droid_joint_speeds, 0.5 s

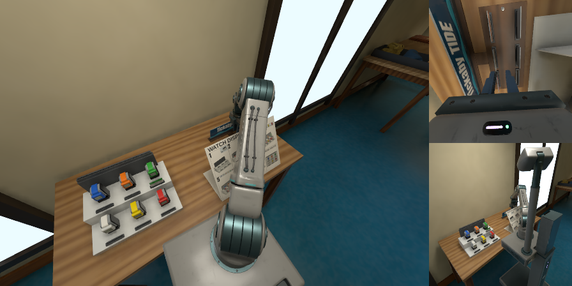R joints 39 54 8 77 -8 50 57, 568 -351 102, 0 0 -100, -100 -7 0, 22. Torso joints 598. Base. Camera -7 113 788, 59 -32 -74, -47 -88 0

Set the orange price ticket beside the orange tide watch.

[0.11, 0.46, -0.02, -0.85, 0.02, 0.40, -0.24, 0.80, 0.000, 0.000, 0.000, 0.000]
